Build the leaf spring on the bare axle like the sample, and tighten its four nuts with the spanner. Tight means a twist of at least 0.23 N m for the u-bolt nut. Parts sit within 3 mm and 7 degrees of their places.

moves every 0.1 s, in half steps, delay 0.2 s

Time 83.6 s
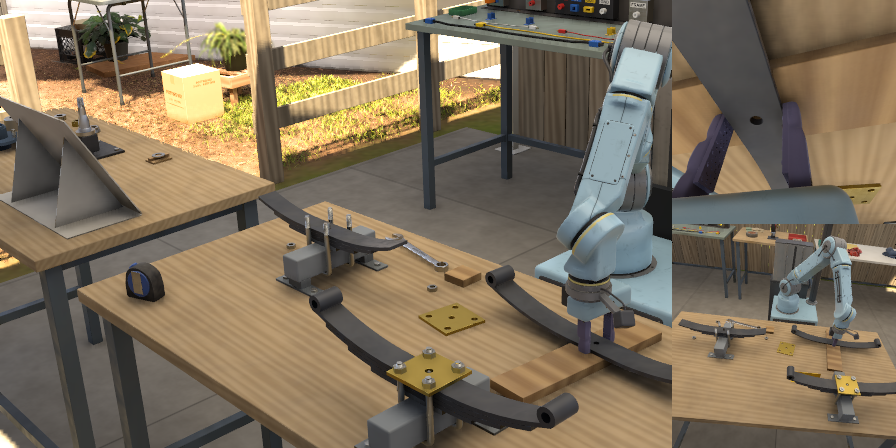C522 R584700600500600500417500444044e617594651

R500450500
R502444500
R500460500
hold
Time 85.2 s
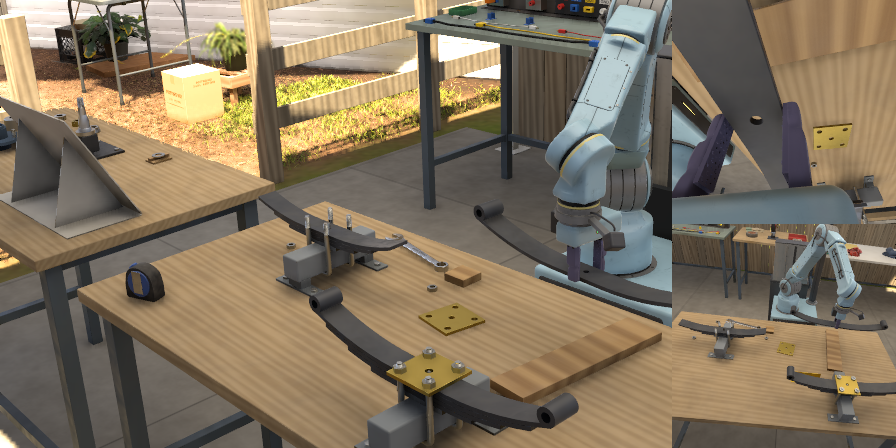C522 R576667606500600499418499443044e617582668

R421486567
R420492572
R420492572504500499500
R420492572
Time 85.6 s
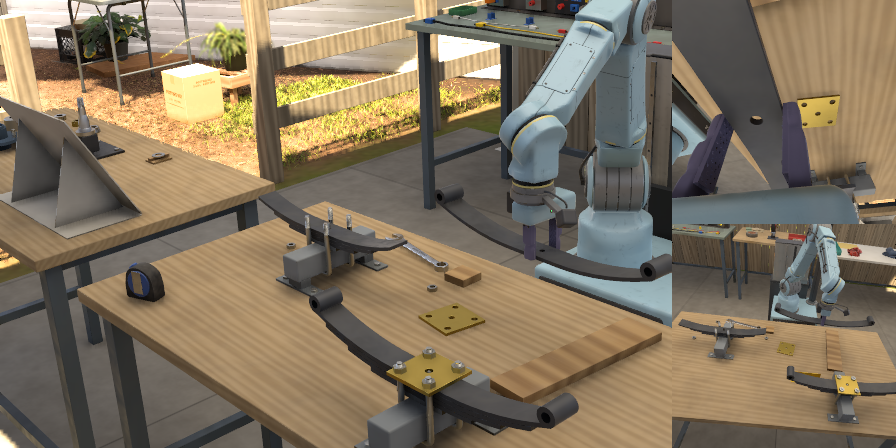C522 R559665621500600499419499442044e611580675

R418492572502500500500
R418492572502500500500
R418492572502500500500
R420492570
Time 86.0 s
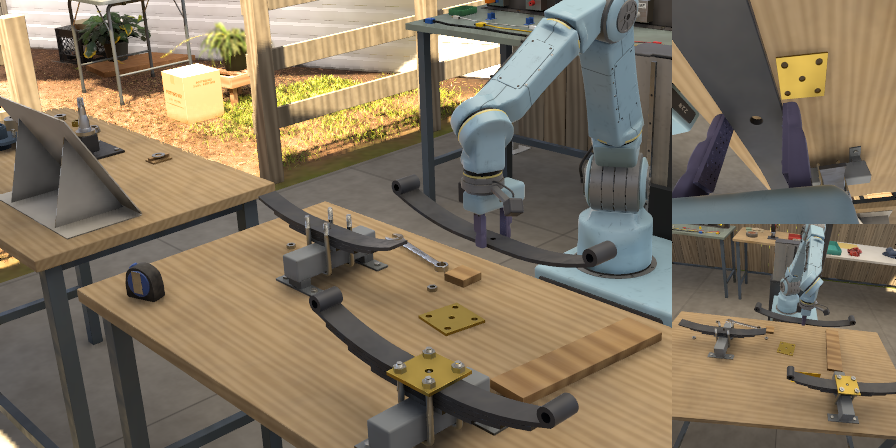C522 R544665635500600499420500440044e604580678

R420492572502500500500
R420492572
R420492572502500500500
R420492572
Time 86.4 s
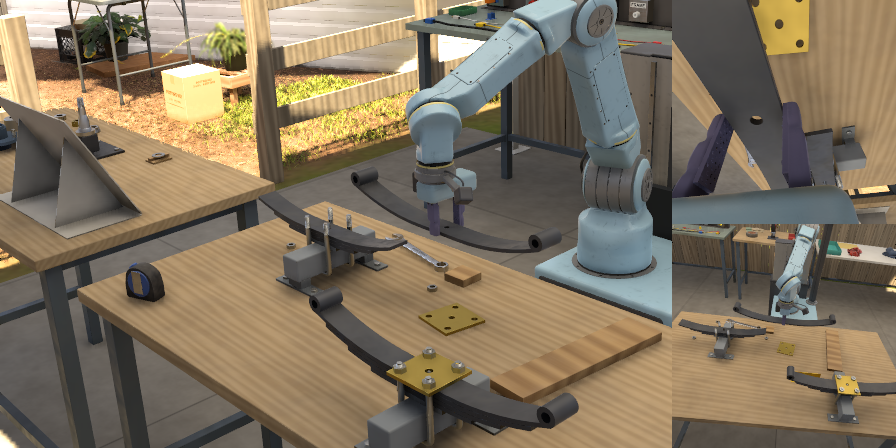C522 R524665652500600498421499439044e595581680

R420492572502500500500
R420492572
R420492572
R420492572504500499500
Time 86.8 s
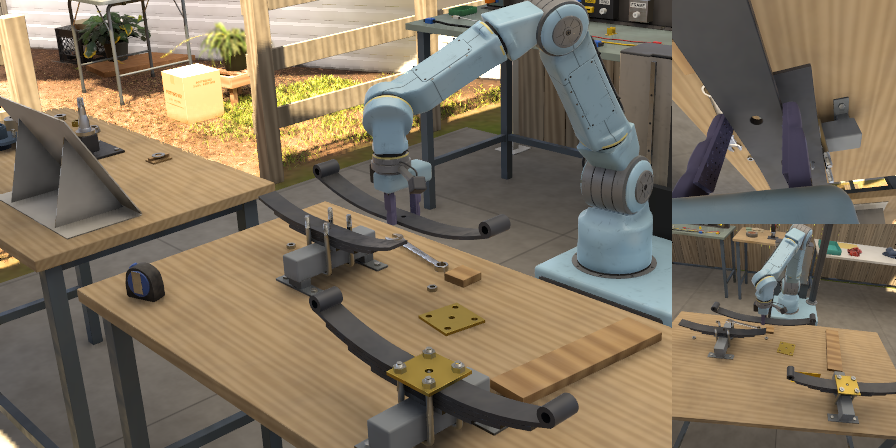C522 R506665668501600498421500438044e583585683

R420492572
R420492570502500501500
R422492569502500501500
R432498561
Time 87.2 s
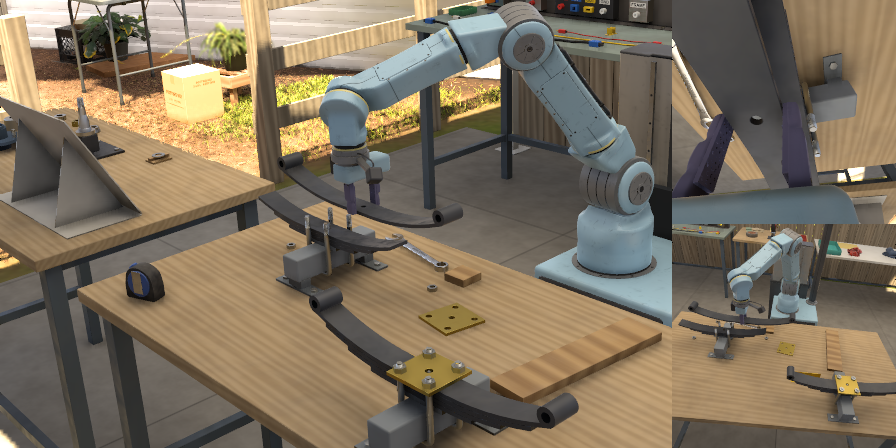C522 R488666683501600498422500437044e569592686

R446504549502500500500
R468510530
R487514513
R500508502
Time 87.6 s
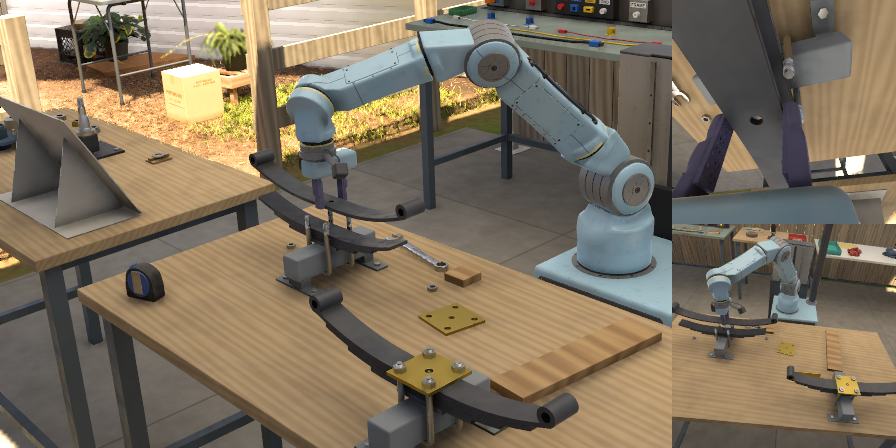C522 R478668692501600498422500437044e558599691

hold
hold
R502490500
hold
R500500500
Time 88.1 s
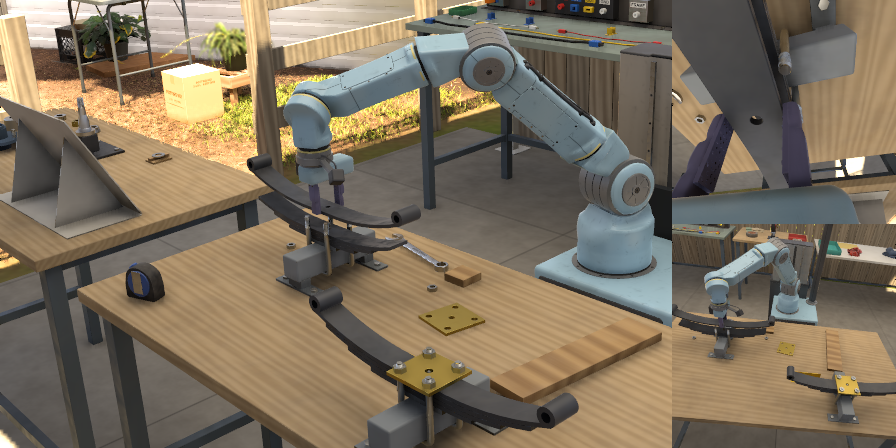C522 R478670693501600499422500437044e557600691

R500512500501498498500
R500524500
R502526500
R502520501
R504512499
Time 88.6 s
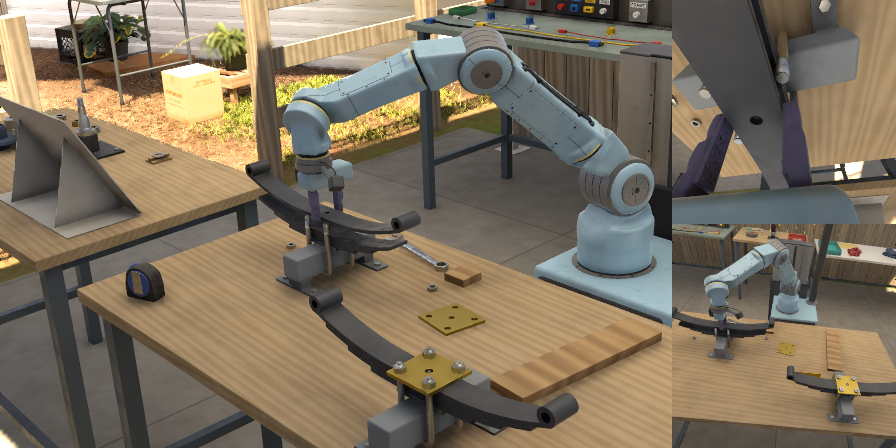C522 R478675693501600499423500436044e556602690

R502508501
R502504500
R502498500
R502498500
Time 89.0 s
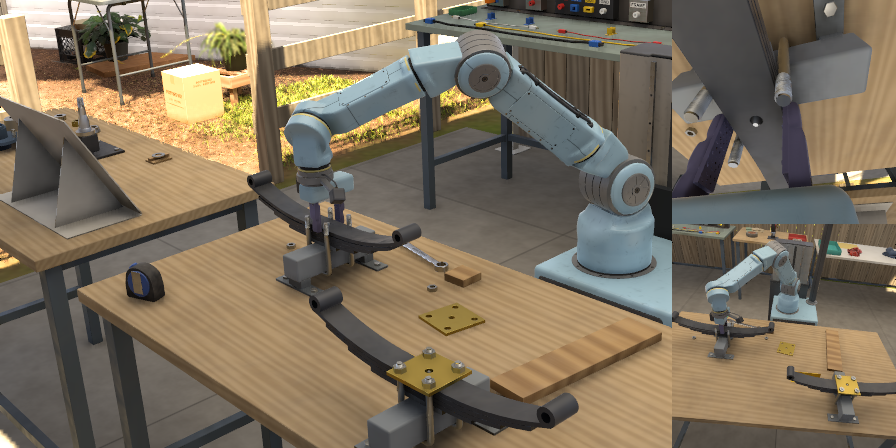C522 R478680693501600499423500436044e555603690

hold
hold
R500492500
hold
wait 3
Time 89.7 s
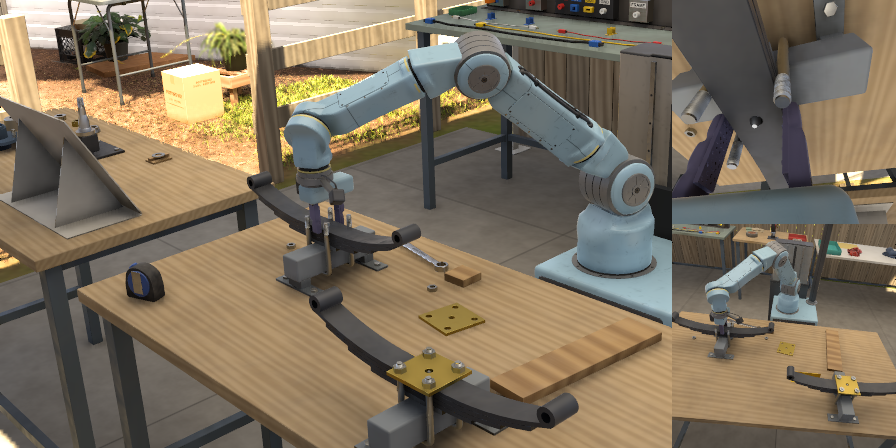C522 R478680693501600499423500436044e555603690

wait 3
R500500500500500500510
R500500500500500500508
hold
hold
R502500500
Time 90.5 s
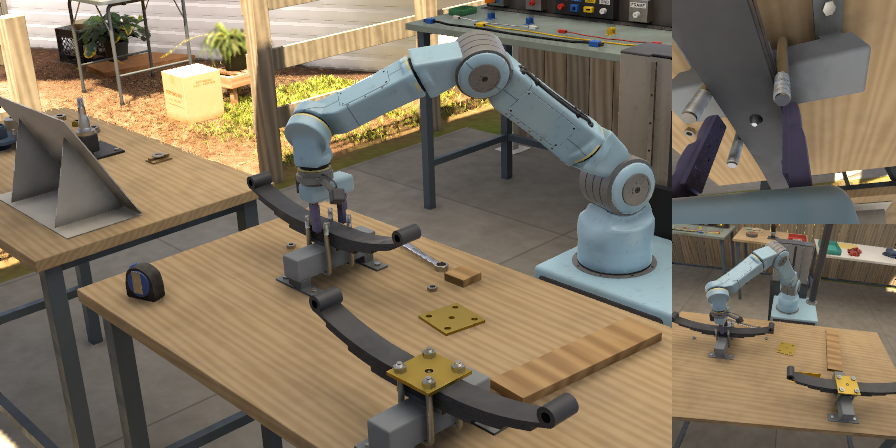C522 R478680693501600499423500437052e555603690

R500484500498500500500
R500462498
R500430500498498500500
R500408500500498500494
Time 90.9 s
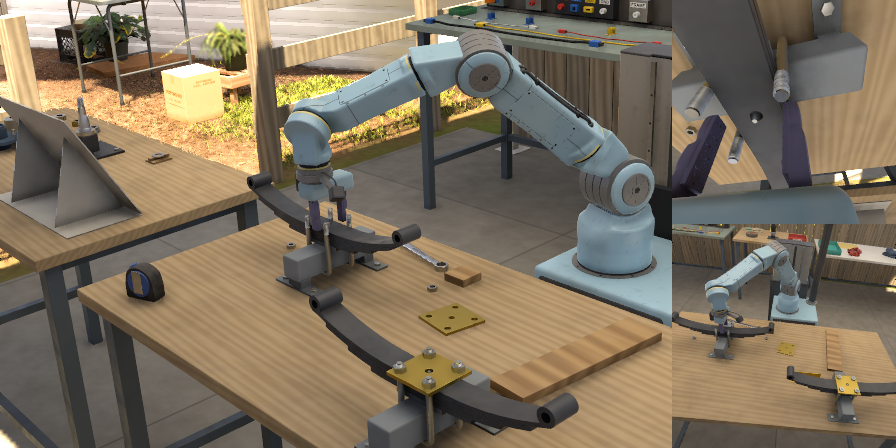C522 R478676692501600498423499437052e556602690

R509410496503490497500
R520432487509478494500
R536460471516456490500
R554484457523434484500
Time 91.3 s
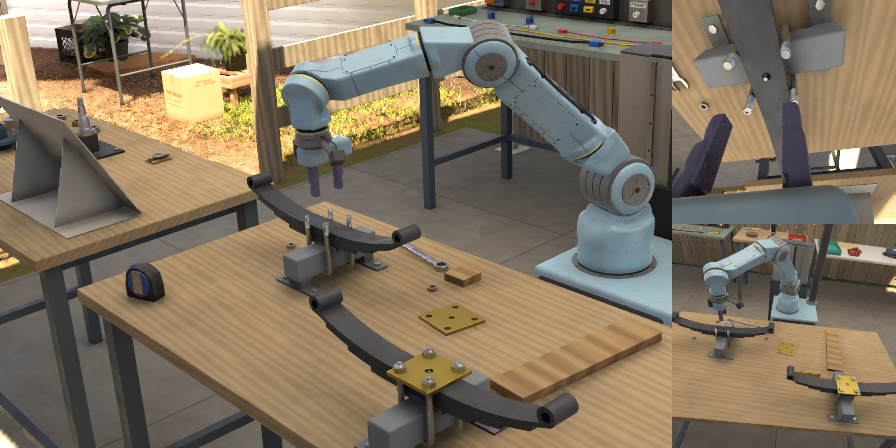C522 R479658691503600501428502430046e559598692

R564498448528422481500
R567500445532414480500
R567498445532414480500
R569496443534412478500
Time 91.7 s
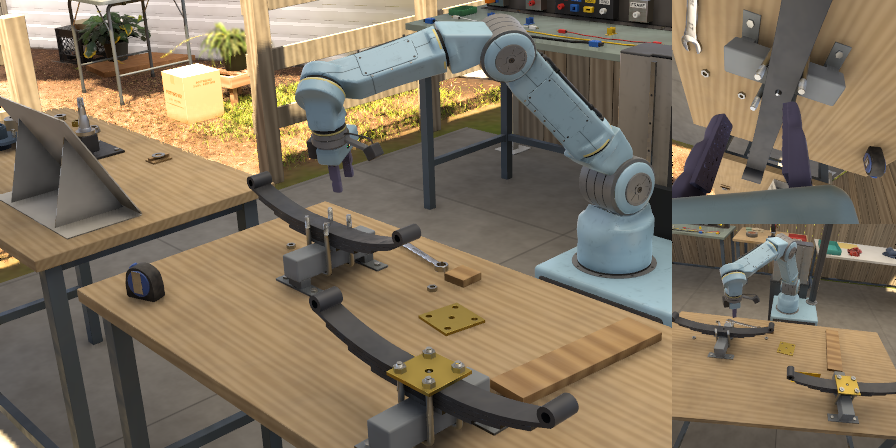C522 R494656679508596528487529405046e567594684

R567496442534412478500
R565498442532414478500
R561498443532414480500
R563498442532412480500
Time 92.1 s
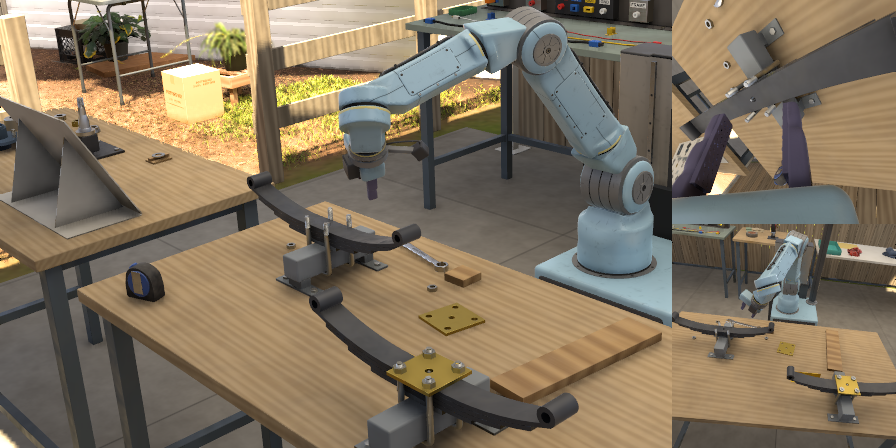C522 R507655668499587550544545423046e579590677

R562496441532414480500
R560496439532416478500
R559500437530416479500
R558506439528418481500
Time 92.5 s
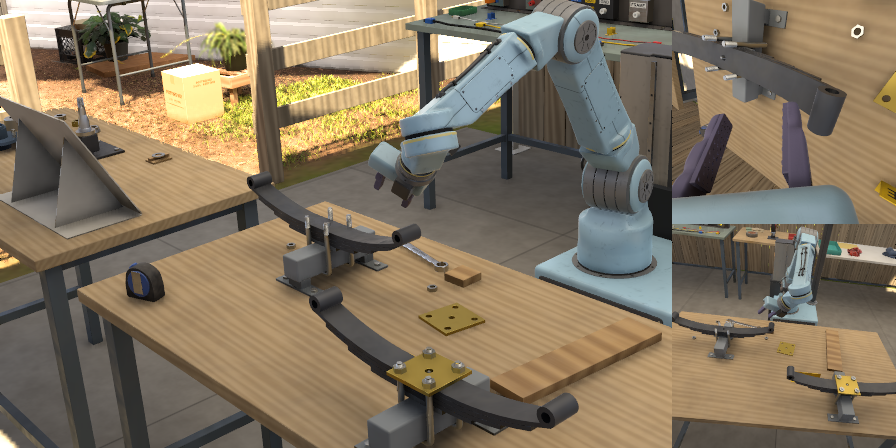C522 R520654655474575561586547479046e591586673

R550522450525430484500
R541540456522444487500
R527564467514460491500
R518584479509476494500
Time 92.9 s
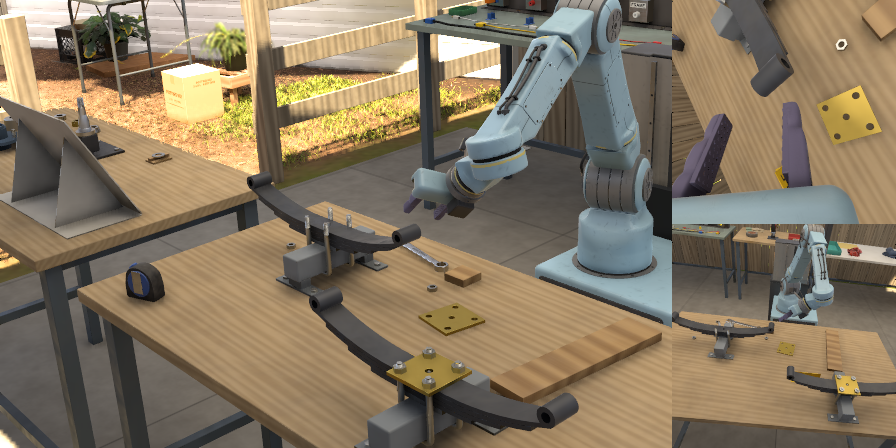C522 R532661642450568554586532540046e599584672

R508602490503488497500
R503614497
R500606500
R500590500
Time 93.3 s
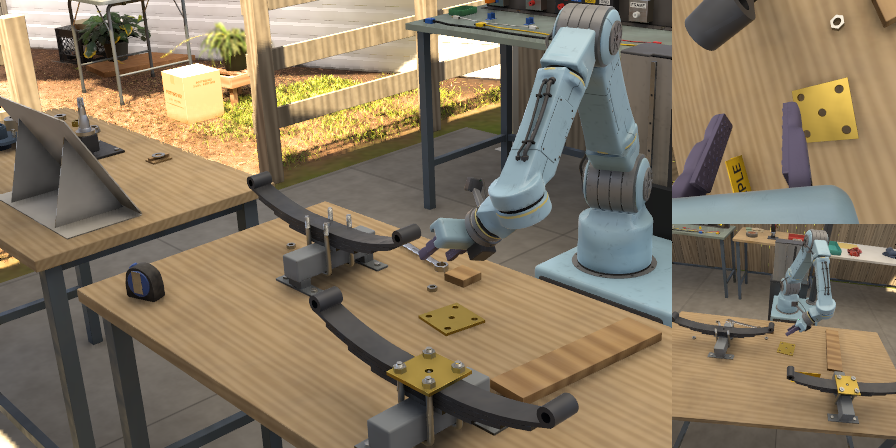C522 R533680641447567551583529547046e595590663

R500564500
R500542500
R500520500
hold
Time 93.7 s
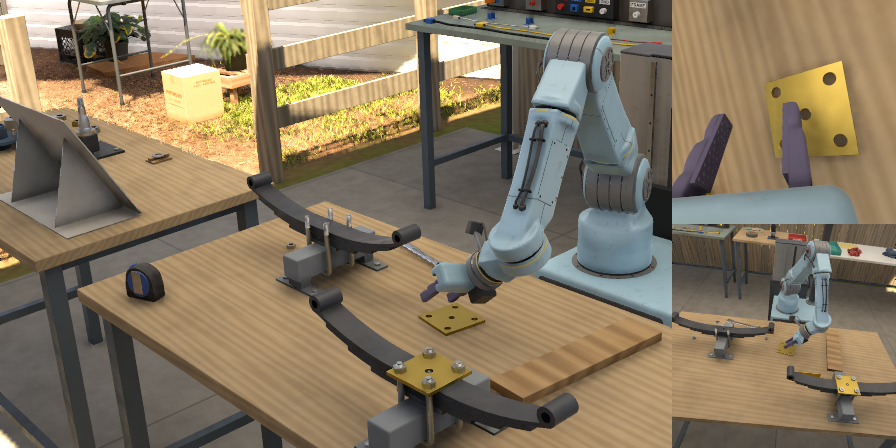C522 R533696641447568551583529547046e591597656

hold
hold
hold
R498510500
R496518501
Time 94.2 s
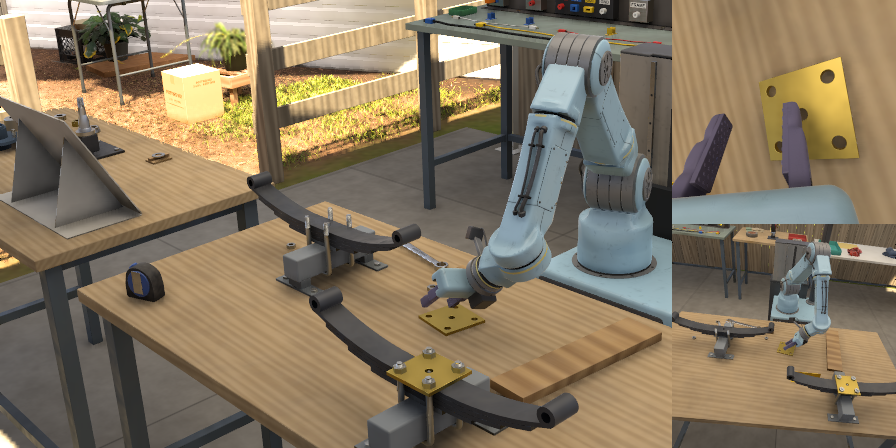C522 R533696641447568551583530547046e591597655

R496520499502500500500
R500518500
R502514501
R505508503500500498500
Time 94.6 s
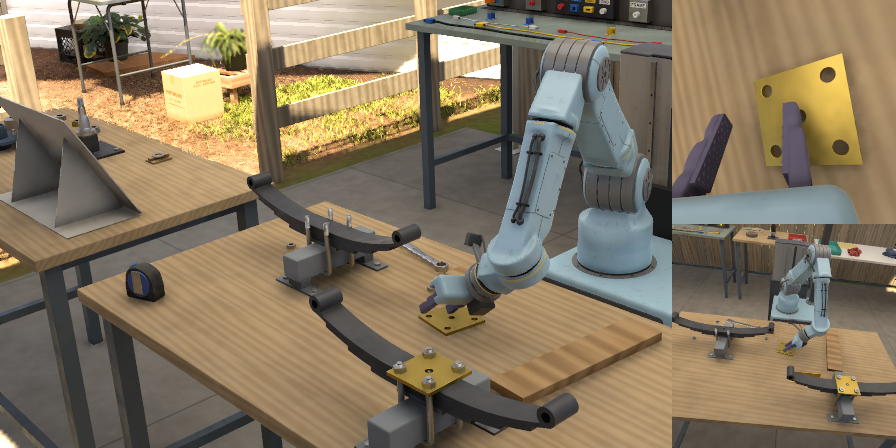C522 R533700641447567552583529547046e589600653

R505504503501500496500
R505502503504500493500
R502504501509500484500
R500506500515500474500
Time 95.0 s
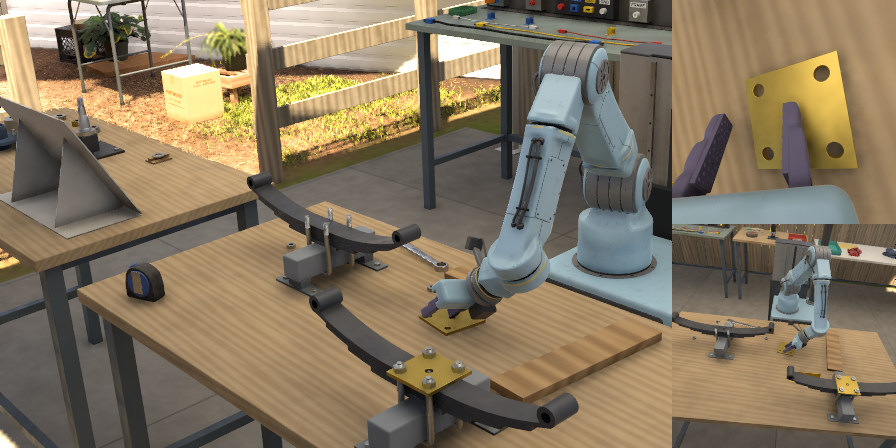C522 R534701641449568553584526548046e589600653

R496508499518500469500
R498508499516500472500
R498504500510500483500
R498502500
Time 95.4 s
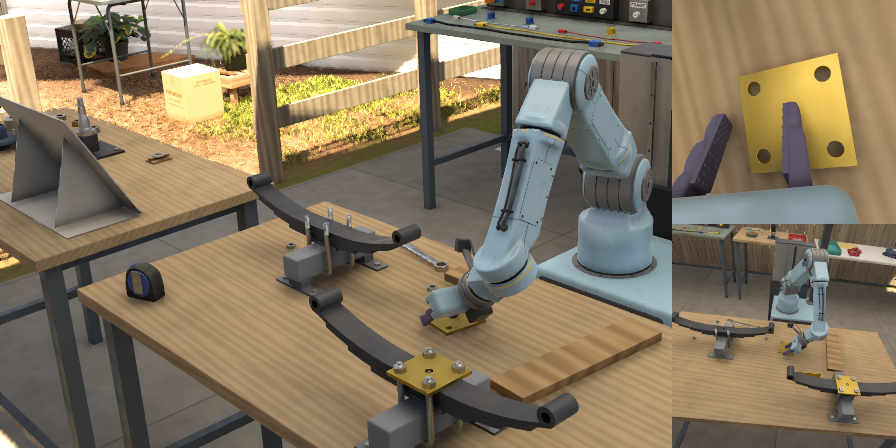C522 R533702641464571560587503549046e583604653

hold
hold
R500502500500500500460
R500502500500500500460
R498502500498500500460
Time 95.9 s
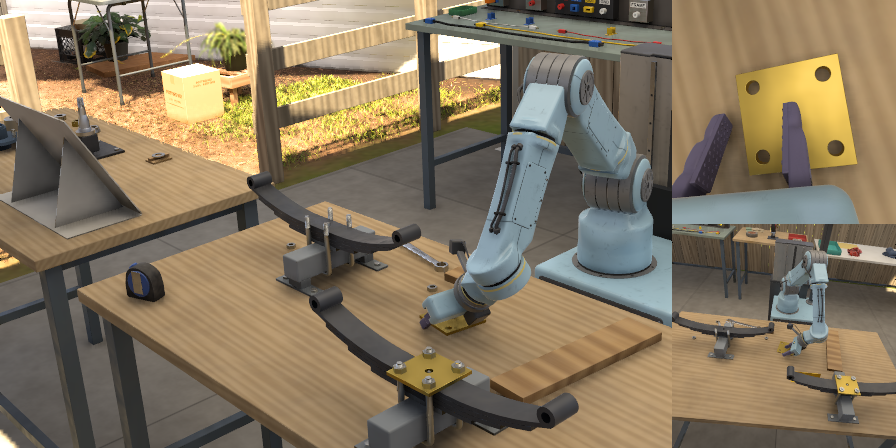C522 R533703641466571562587499549046e582604652

R498502500498500500462
hold
hold
R500498500
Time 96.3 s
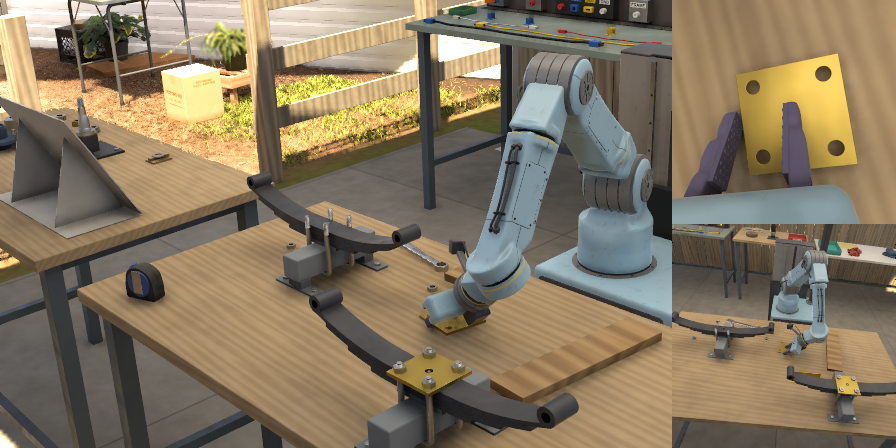C522 R533703641466571562587499549036e582604652

R500482500
R499464502
R500456502
R500462500
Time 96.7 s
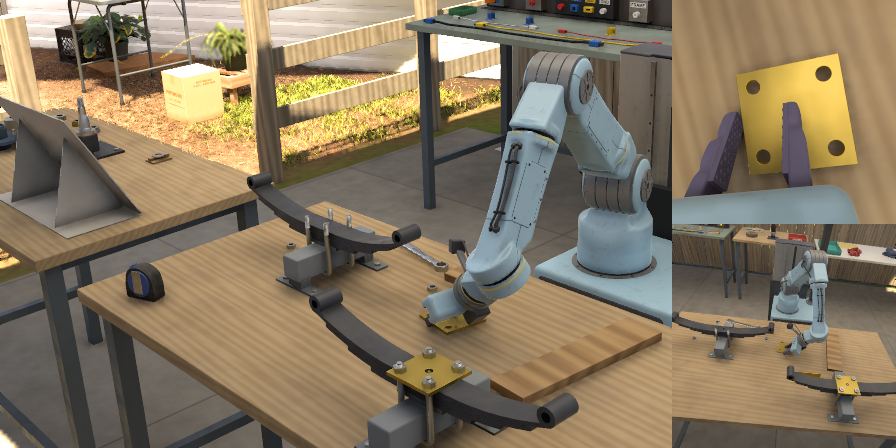C522 R533699641465571561587500549035e583602654

R500478498
hold
R500498500
hold
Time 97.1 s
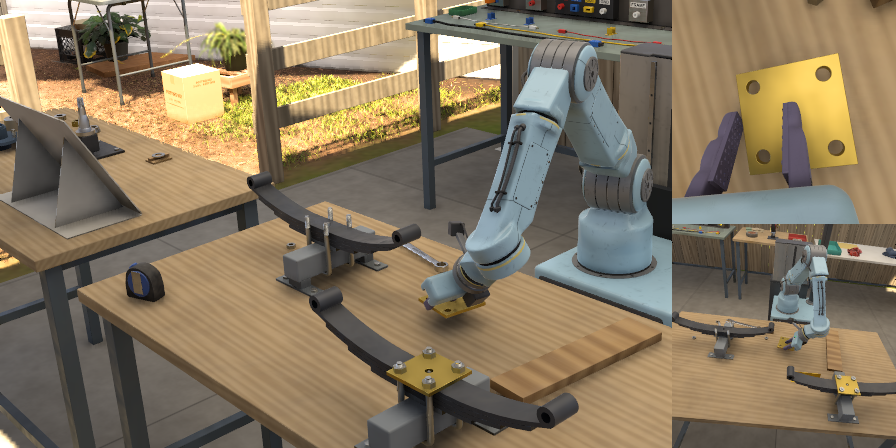C522 R533694641466571561587500549035e585600656

R500494500
R500476500
R502450500
R502422500
R500404498
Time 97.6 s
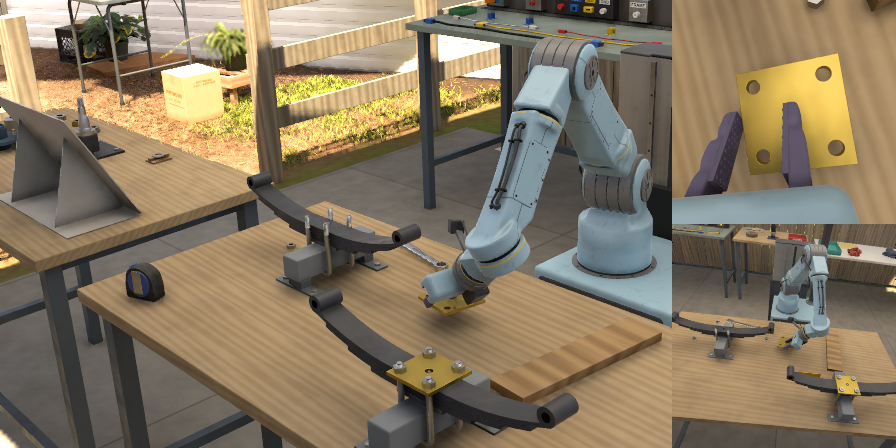C522 R533691641465571561587500549035e587597658

R498396500
R497398503502500500500
R490412510
R478426521502498500500
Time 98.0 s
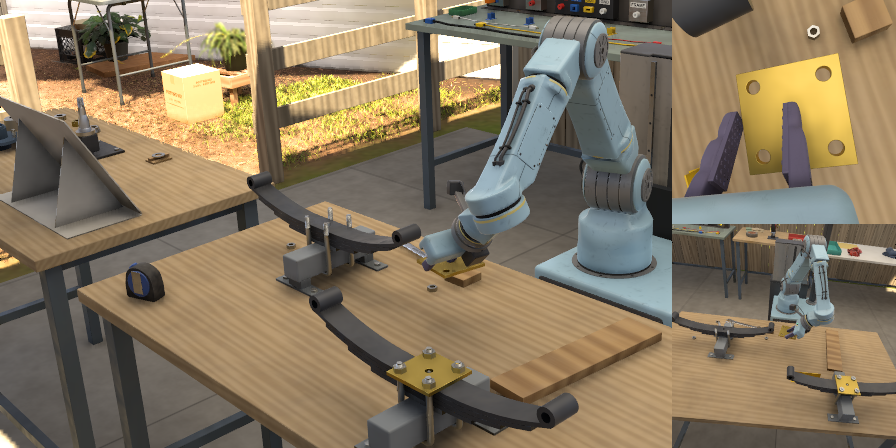C522 R533668641466571561587500549035e593589666

R465444535500496500500
R455458547500496500500
R444474558500494500500
R435488566502494500500
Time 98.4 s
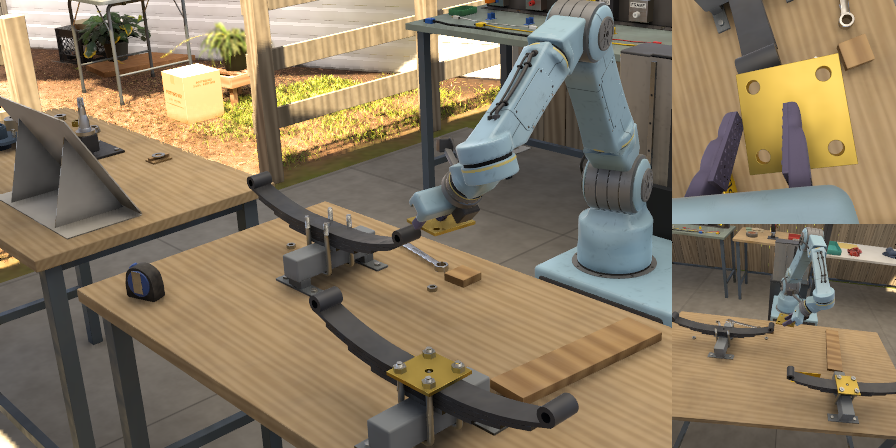C522 R526655648464571561586499551035e594585673

R430496571502494500500
R427498576500492500500
R427498574500492500500
R429498574500494500500
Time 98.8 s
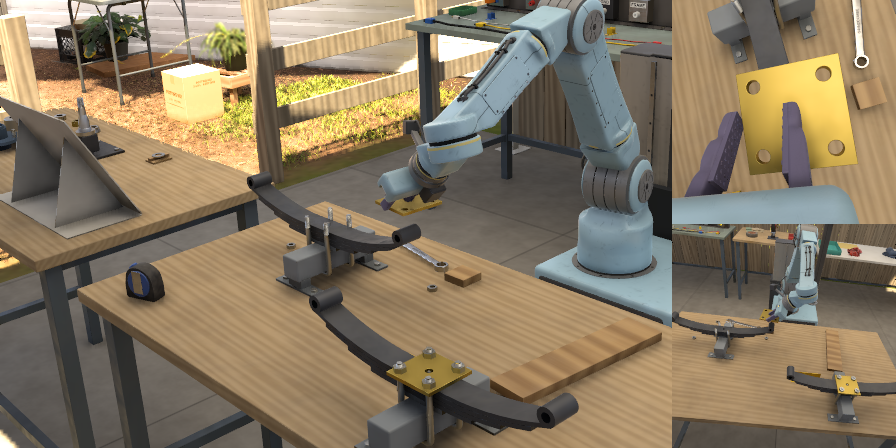C522 R511653664462571559583498555035e590584679

R427498574500494500500
R427498576500492502500
R430502571502492501500
R433506567502494500500
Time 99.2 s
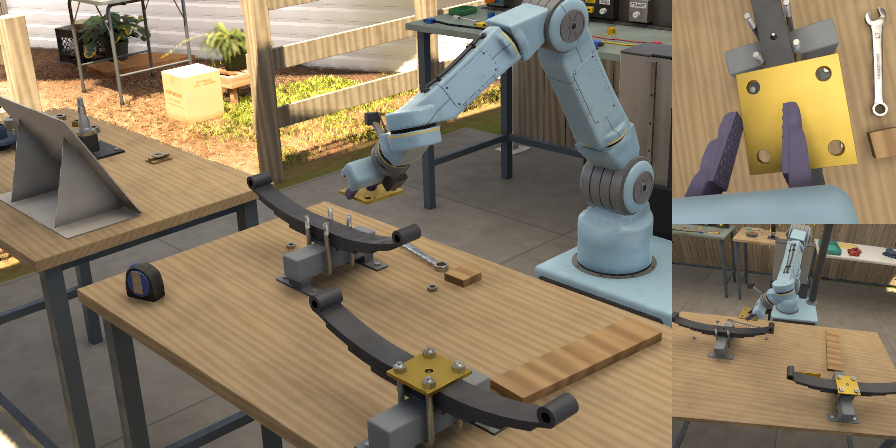C522 R495653680459571557580498560035e583584685

R444520558500494500500
R455536547
R468550532500496500500
R479556517
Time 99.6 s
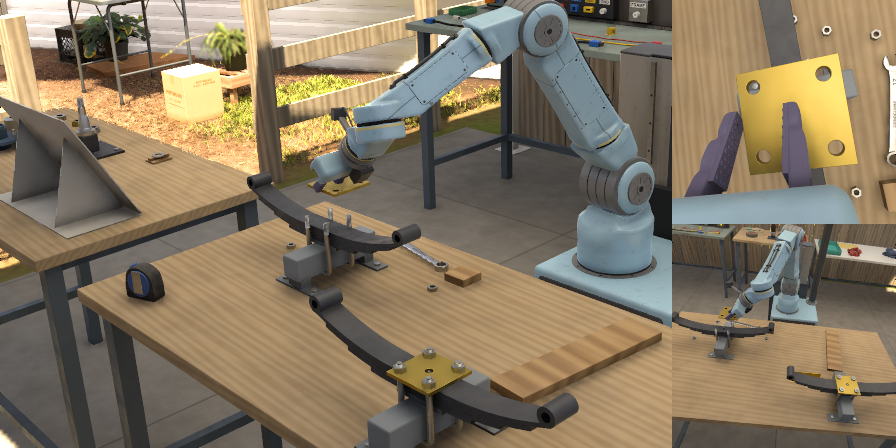C522 R484657693457571556578498563035e575587688

R492548508e475516500
R499534502
R502516500
hold
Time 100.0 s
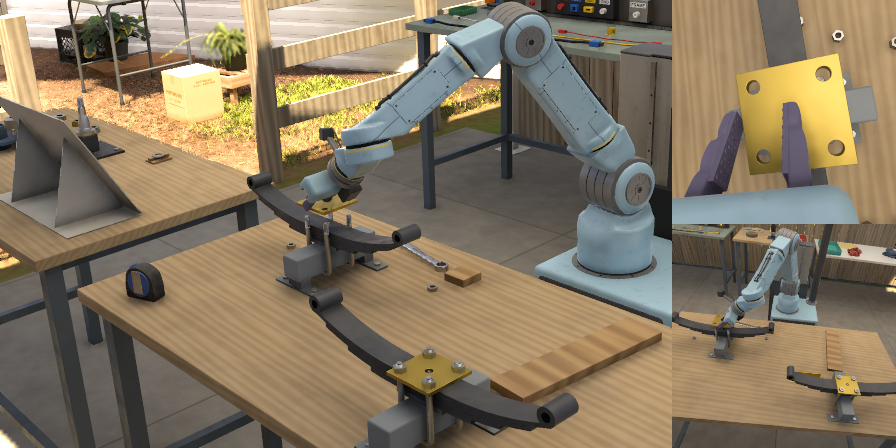C522 R480668696456571555577498564035e570591688

hold
R500498500
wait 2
R500500500
R500504500
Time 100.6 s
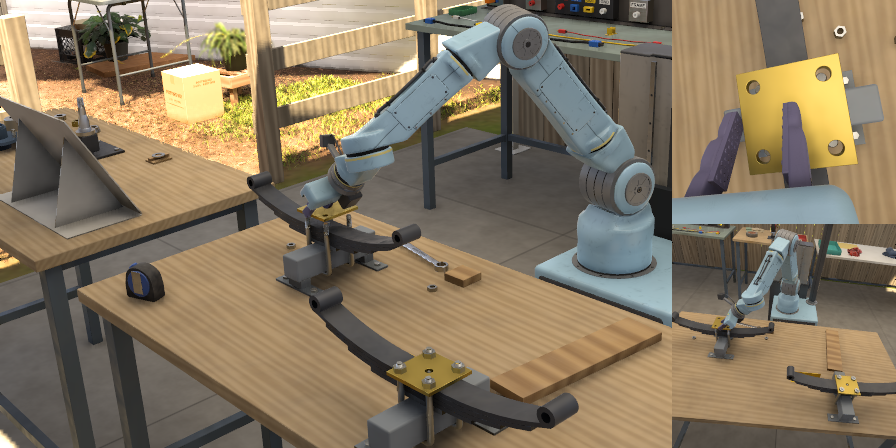C522 R480669696456571555577498564035e570591688

R500508502499498502500
R500510502
R500508502
R500510500
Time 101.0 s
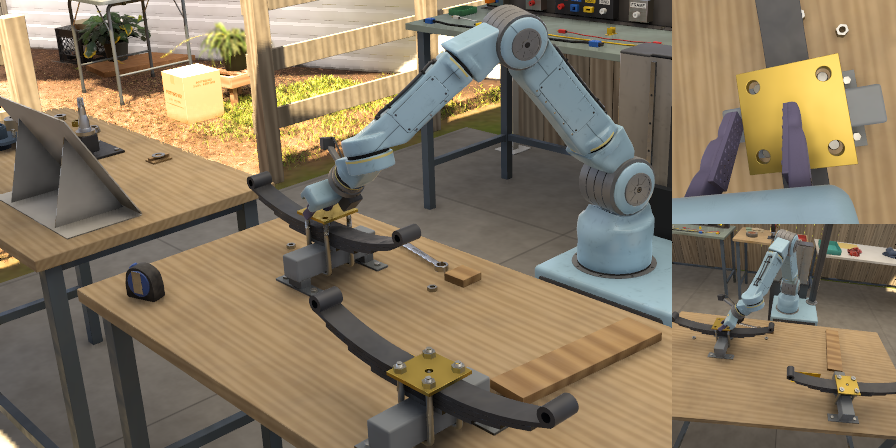C522 R480671697455571554576499564035e570591688

R500508500
R500508500
R502510500
R502510500
